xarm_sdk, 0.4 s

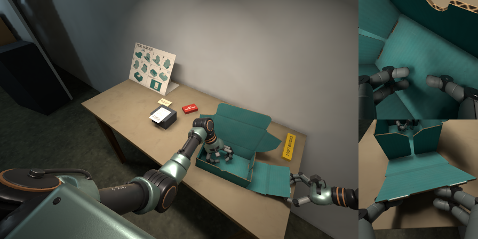R 536 -263 40, 16 72 -68, 98 -21 0, 48, tips 0 -33 129, 12 33 131, -12 32 131. L 555 4 17, -2 -54 -84, -51 73 -46, 25, tips 0 20 127, 12 -22 130, -12 -22 131. Base. Camera 118 33 694, 64 31 -71, 43 -90 0
right.set_servo_cartesian([535.7, -263.1, 40.2, 179.7, -47.3, 78.1])
right.set_gripper_position(325)
right.move_thumb(0.0, -33.1, 129.3)
right.move_index(11.5, 32.6, 131.0)
right.move_middle(-11.5, 32.0, 131.1)
left.set_servo_cartesian([555.0, 4.3, 16.8, -151.5, -16.6, -153.9])
left.set_gripper_position(170)
left.move_thumb(0.0, 20.4, 126.9)
left.move_index(11.5, -21.7, 130.3)
left.move_middle(-11.5, -22.1, 130.5)
base.move(0.0, 0.0, 0.0)

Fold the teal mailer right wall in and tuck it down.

right.set_servo_cartesian([545.2, -249.7, 37.8, 138.7, -45.7, 118.4])
right.set_gripper_position(323)
right.move_thumb(0.0, -33.0, 130.0)
right.move_index(11.5, 32.5, 130.5)
right.move_middle(-11.5, 31.9, 131.2)
left.set_servo_cartesian([553.2, 3.8, -4.6, -148.7, -16.8, -155.5])
left.set_gripper_position(230)
left.move_thumb(0.0, 30.0, 132.2)
left.move_index(11.5, -22.4, 130.1)
left.move_middle(-11.5, -22.2, 130.5)
base.move(0.0, -0.1, 0.0)
